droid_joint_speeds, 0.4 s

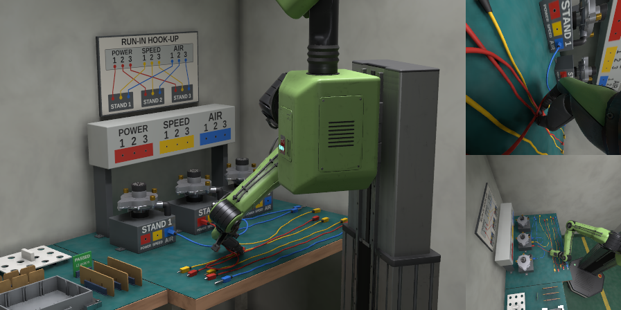R joints -46 53 111 -98 80, 93 -526 15, -63 -28 -72, 41 -91 0, 1, tips 15 35 124, 18 57 126, 7 44 72, -10 40 64. Torso joints 714. Base. Camera 618 1429 733, -25 -95 -21, -97 26 -1

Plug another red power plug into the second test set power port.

[-0.01, 0.01, 0.02, -0.03, 0.01, 1.00, 0.001, 0.010, -0.006, 0.003, -0.009, -0.006, 0.000, 0.000, -0.012, 0.000, 0.000, -0.008, 0.000, 0.000, 0.000, 0.000]
